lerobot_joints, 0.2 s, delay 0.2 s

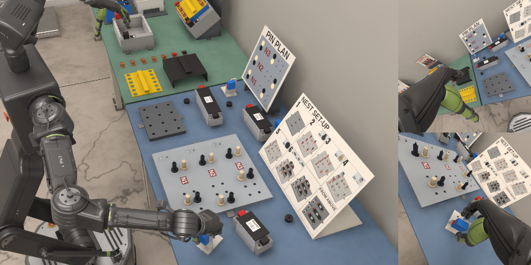R joints 103 105 -113 74 122 -57 -61, 312 -646 62, 0 1 -100, 95 32 0, 43, tips 15 18 124, 24 76 125, 7 76 125, -10 41 66, -22 39 60. L joints 139 26 -84 106 103 -97 82, 359 35 435, 0 0 -100, -100 0 0, 96, tips 15 12 123, 21 -106 124, 4 -106 125, -13 -107 122, -28 -104 102. Torso joints 448. Base. Camera -74 -1247 1174, 38 62 -69, 85 -53 0
{"right_j1.pos": 103.0, "right_j2.pos": 104.9, "right_j3.pos": -113.2, "right_j4.pos": 74.0, "right_j5.pos": 122.3, "right_j6.pos": -57.3, "right_j7.pos": -61.1, "right_grip.pos": 45, "right_thumb_x.pos": 15.1, "right_thumb_y.pos": 18.0, "right_thumb_z.pos": 124.4, "right_index_x.pos": 23.9, "right_index_y.pos": 75.6, "right_index_z.pos": 125.3, "right_middle_x.pos": 6.6, "right_middle_y.pos": 75.9, "right_middle_z.pos": 125.0, "right_ring_x.pos": -9.9, "right_ring_y.pos": 40.6, "right_ring_z.pos": 65.9, "right_little_x.pos": -21.6, "right_little_y.pos": 38.8, "right_little_z.pos": 60.0, "left_j1.pos": 138.8, "left_j2.pos": 25.5, "left_j3.pos": -84.1, "left_j4.pos": 106.3, "left_j5.pos": 103.5, "left_j6.pos": -97.4, "left_j7.pos": 82.3, "left_grip.pos": 100, "left_thumb_x.pos": 15.0, "left_thumb_y.pos": 12.0, "left_thumb_z.pos": 123.1, "left_index_x.pos": 21.1, "left_index_y.pos": -105.6, "left_index_z.pos": 124.2, "left_middle_x.pos": 4.0, "left_middle_y.pos": -106.2, "left_middle_z.pos": 125.3, "left_ring_x.pos": -12.5, "left_ring_y.pos": -106.9, "left_ring_z.pos": 121.5, "left_little_x.pos": -28.1, "left_little_y.pos": -104.4, "left_little_z.pos": 102.2, "t1.pos": 447.6, "forward.pos": 0.0, "left.pos": 0.0, "turn_left.pos": 0.0}

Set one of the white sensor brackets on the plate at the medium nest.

{"right_j1.pos": 103.0, "right_j2.pos": 104.7, "right_j3.pos": -115.4, "right_j4.pos": 73.8, "right_j5.pos": 123.8, "right_j6.pos": -55.5, "right_j7.pos": -62.6, "right_grip.pos": 44, "right_thumb_x.pos": 15.2, "right_thumb_y.pos": 18.1, "right_thumb_z.pos": 124.4, "right_index_x.pos": 23.9, "right_index_y.pos": 75.7, "right_index_z.pos": 125.3, "right_middle_x.pos": 6.6, "right_middle_y.pos": 76.0, "right_middle_z.pos": 125.0, "right_ring_x.pos": -10.0, "right_ring_y.pos": 40.7, "right_ring_z.pos": 65.5, "right_little_x.pos": -21.3, "right_little_y.pos": 38.7, "right_little_z.pos": 60.1, "left_j1.pos": 138.8, "left_j2.pos": 25.5, "left_j3.pos": -84.1, "left_j4.pos": 106.3, "left_j5.pos": 103.5, "left_j6.pos": -97.4, "left_j7.pos": 82.3, "left_grip.pos": 100, "left_thumb_x.pos": 15.0, "left_thumb_y.pos": 12.0, "left_thumb_z.pos": 123.1, "left_index_x.pos": 21.1, "left_index_y.pos": -105.6, "left_index_z.pos": 124.2, "left_middle_x.pos": 4.0, "left_middle_y.pos": -106.2, "left_middle_z.pos": 125.3, "left_ring_x.pos": -12.5, "left_ring_y.pos": -106.9, "left_ring_z.pos": 121.5, "left_little_x.pos": -28.1, "left_little_y.pos": -104.4, "left_little_z.pos": 102.2, "t1.pos": 447.6, "forward.pos": 0.0, "left.pos": 0.0, "turn_left.pos": 0.0}
